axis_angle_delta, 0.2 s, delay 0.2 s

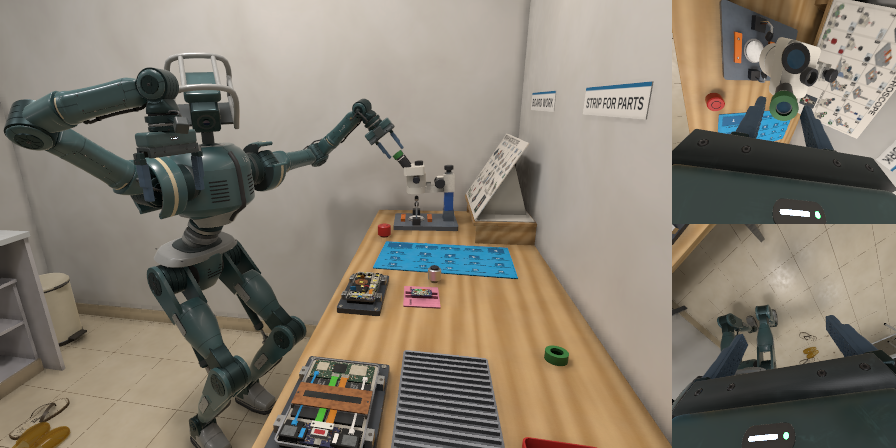R 337 -343 332, 0 0 -100, 0 -100 0, 110. L 403 583 308, 55 24 -80, 74 31 60, 49. Base. Camera 1073 -823 484, -54 79 -29, 83 55 -5

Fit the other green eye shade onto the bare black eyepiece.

right position: 0.0 0.0 0.0
left position: -1.2 -0.5 1.7; rotation: -0.02 0.07 1.00 0.5
base: 0.0 0.0 0.0
